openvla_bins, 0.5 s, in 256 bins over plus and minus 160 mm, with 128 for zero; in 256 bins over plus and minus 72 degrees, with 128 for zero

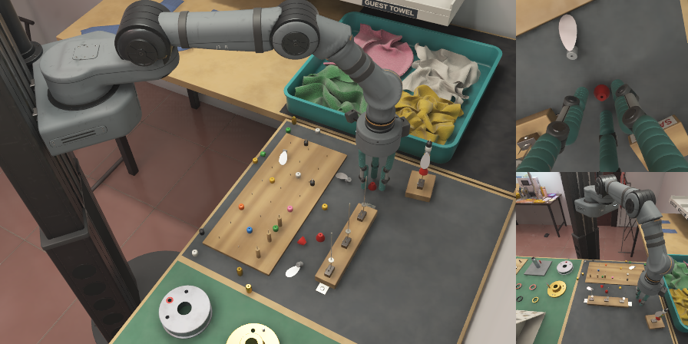R 286 22 1386, 9 66 75, 18 -75 63, 34. Base. Camera 1908, -9 -65 -75

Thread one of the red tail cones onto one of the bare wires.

129 134 135 128 128 128 67 128 128 128
